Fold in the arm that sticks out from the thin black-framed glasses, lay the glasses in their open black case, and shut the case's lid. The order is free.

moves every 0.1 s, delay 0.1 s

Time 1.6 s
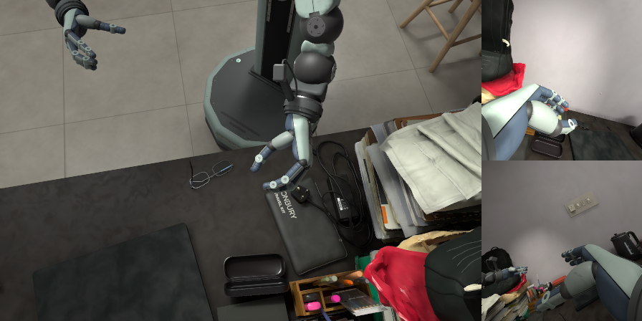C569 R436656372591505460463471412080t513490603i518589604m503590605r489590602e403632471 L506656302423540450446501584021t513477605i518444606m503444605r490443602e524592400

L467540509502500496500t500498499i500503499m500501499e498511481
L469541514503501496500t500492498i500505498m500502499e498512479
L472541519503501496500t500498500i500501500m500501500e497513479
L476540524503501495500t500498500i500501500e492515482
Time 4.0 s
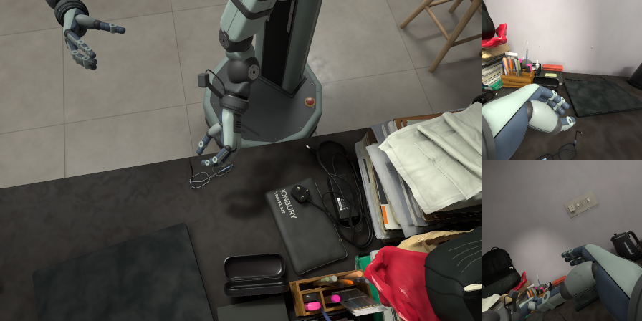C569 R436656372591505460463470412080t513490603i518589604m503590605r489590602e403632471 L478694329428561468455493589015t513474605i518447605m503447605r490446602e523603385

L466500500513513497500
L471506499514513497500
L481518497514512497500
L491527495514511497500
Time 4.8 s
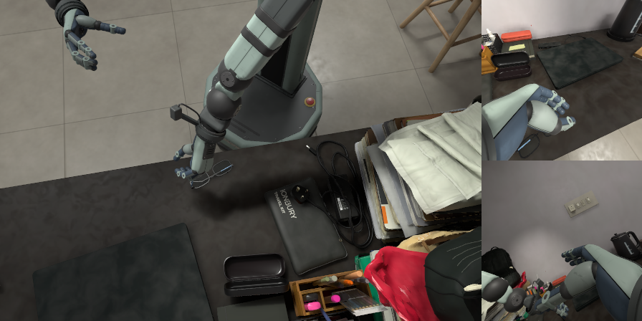C569 R436656372591505460463471412080t513490603i518589604m503590605r489590602e403632471 L466708329432572513478463590015t513474605i518447605m503447605r490446602e531609372

L520513511507500487500
L519516510508500485500
L515520508509500485500
L513522506509500485500
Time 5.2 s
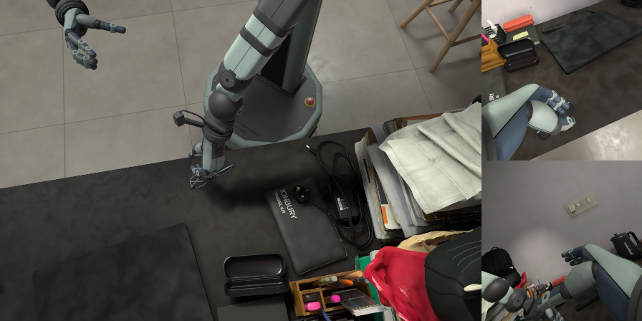C569 R436656372591505460463470412080t513490603i518589604m503590605r489590602e403632471 L474715334447582522471458586015t513474605i518447605m503447605r490446602e529610373

L509522504508500486500
L506520502506500488500
L504516501505500491500
L503512501504500493500
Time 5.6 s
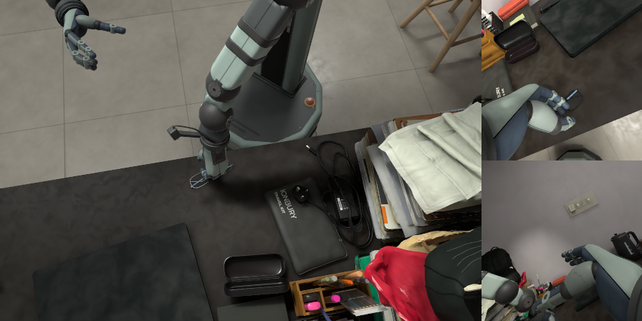C569 R436656372591505460463471412080t513490603i518589604m503590605r489590602e403632471 L478724335463587531463456582015t513474605i518447605m503447605r490446602e523615372

L502509501504500494500
L501508500503500495500
L501504500502500497500
hold
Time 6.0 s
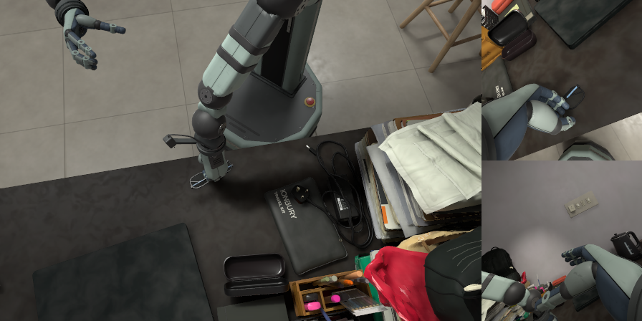C569 R436656372591505460463470412080t513490603i518589604m503590605r489590602e403632471 L478728335470589535460454579015t513474605i518447605m503447605r490446602e519620372

hold
L504495501496500497500t500502500i500499500m500498500r500498500
L507491502492499494500t500505500i500495500m500495500r500495500
L509491504489499491500t500509500i500492500m500492500r500492500
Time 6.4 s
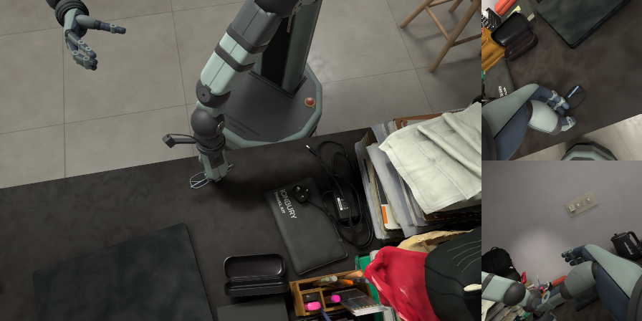C569 R436656372591505460463471412080t513490603i518589604m503590605r489590602e403632471 L480727336474591531457460581019t512476605i518445605m503445605r490444602e517619375

L511494505487499489500t500511500i500490500m500490500r500490500
L512498504486500488500t500511500i500490500m500490500r500490500
L512500504486500489500m500493500r500493500e481507516
L511501503487500490500e487509509
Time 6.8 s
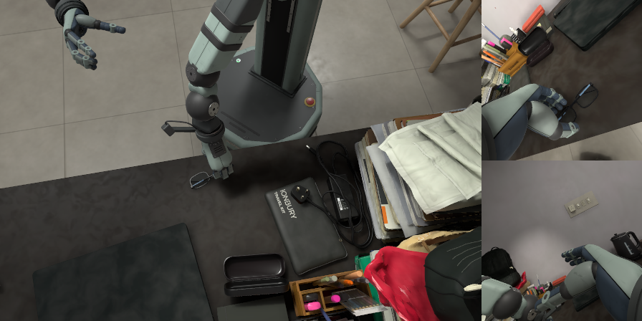C569 R436656372591505460463470412080t513490603i518589604m503590605r489590602e403632471 L485726337489599513452484586042t512488605i518433605m503433605r489433602e509619383

L511501504489500491500e489511505
L508501503492499493500e492510503
L505500502495499496500e494508501
L503500501498500498500e497505500
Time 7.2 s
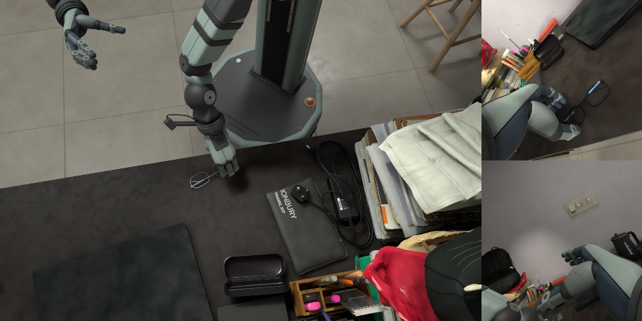C569 R436656372591505460463470412080t513490603i518589604m503590605r489590602e403632471 L488726337498600501451498587045t512490605i518432605m503432605r489432602e506621385

hold
hold
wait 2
Lt500502500i499496501m500504499r500501500
Lt500508500i498489501m500515491r500513495
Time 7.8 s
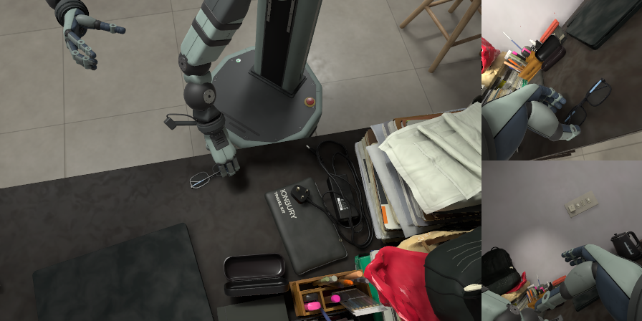C569 R436656372591505460463470412080t513490603i518589604m503590605r489590602e403632471 L488726337500600500451500587045t512490605i517431605m503433605r489432602e506622385

Lt500516500i496486500m501526476r501529481
Lt500518499i496484498m502526464r502531465
Lt500513498i497489498m502514470r502519460
Lm501505482
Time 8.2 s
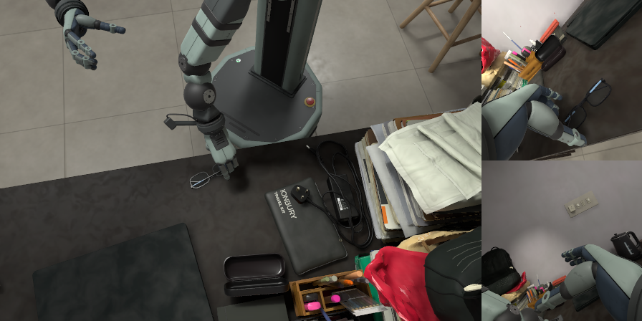C569 R436656372591505460463470412080t513490603i518589604m503590605r489590602e403632471 L488726337500600500451500587056t512506604i513414605m505461575r491464575e506622385

Lm500501493
Lm500501497
Lt500495501i500501500
L500502500500499500500t501492500i500505501m500500499
L500504501t501489496i500508501e500508495
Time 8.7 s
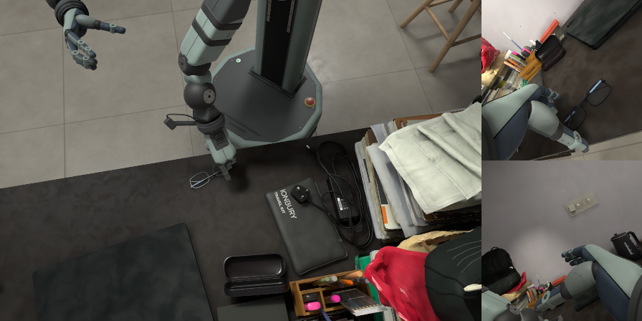C569 R436656372591505460463470412080t513490603i518589604m503590605r489590602e403632471 L488726337500600500451500587059t512509604i513412604m505464563r491466556e506622385

L500506501t500489490i500509496e501510492
L501507500t500489488i500510491e501510492
L502507500i500509488e500510493
L501508501t500495495i500505493e501510493
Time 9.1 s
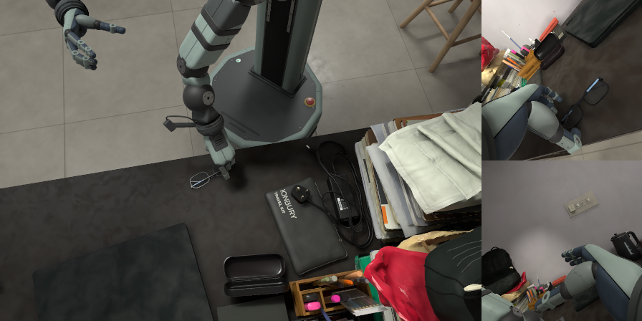C569 R436656372591505460463471412080t513490603i518589604m503590605r489590602e403632471 L488729337500600500450500587038t513494596i513424601m505463563r491466556e506625383

L501508501i500503495e501511492
L501508500t500499500i500501500r500500499e500511493
L501507500t500496499i500505498m500500498r500500498e499509496
L501507501t500500499i500502499m500500499r500501500e498509498
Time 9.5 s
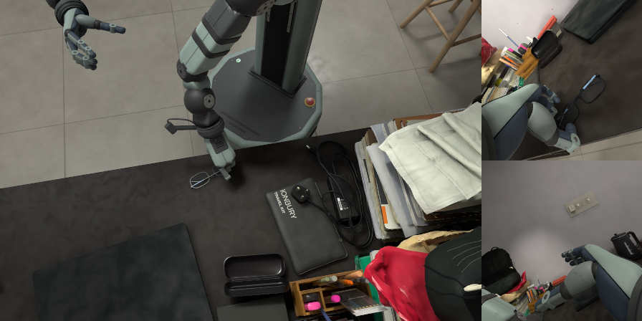C569 R436656372591505460463470412080t513490603i518589604m503590605r489590602e403632471 L488732337500600500450500587030t513490591i513430593m505463563r491466556e507628380

L502506501m500500501
L502505500t500502500m500500501r500500501
L501505500
L501504500
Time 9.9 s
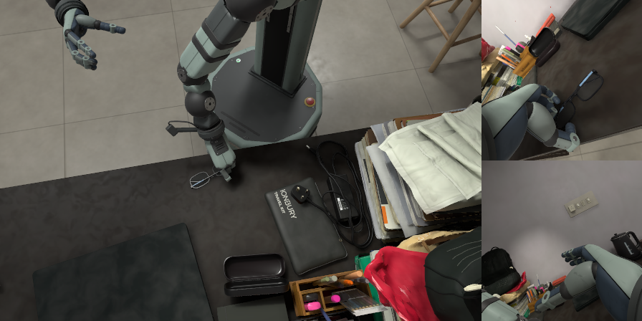C569 R436656372591505460463470412080t513490603i518589604m503590605r489590602e403632471 L488735337500600500450500587029t513489591i513432592m505463562r491467556e506630379

L501502500
hold
Li500499500
hold
Lt500498500i500502500
Lt500495500i500505500
hold
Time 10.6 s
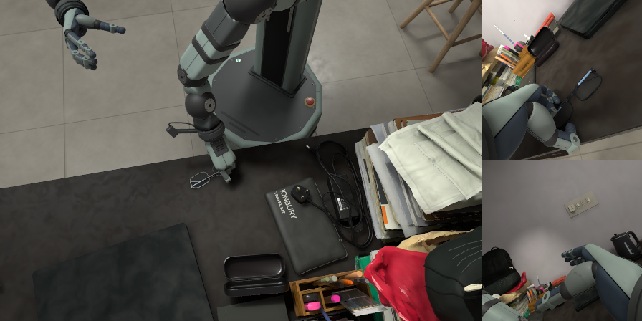C569 R436656372591505460463470412080t513490603i518589604m503590605r489590602e403632471 L488736337500600500450500587029t513489591i513432591m505463562r491466556e506631379

Lt501495500i501505500
Li501505500
Li501505500
L501500501t500499500i500505500
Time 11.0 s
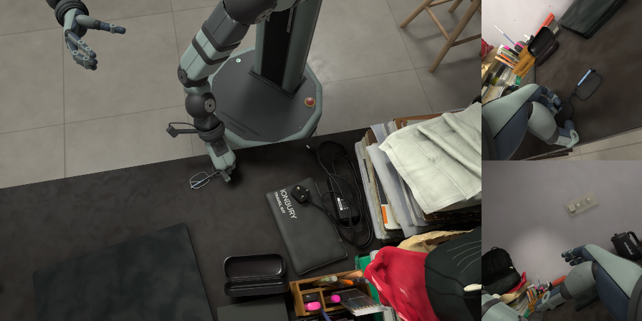C569 R436656372591505460463470412080t513490603i518589604m503590605r489590602e403632471 L488736337500600500450500587019t514483591i514439591m505463562r491466556e506631379

Lt500498500i500505500
Lt500501500i500501500
Lt500497499i501503499m500500498r500500498
Lt500496498m500500497
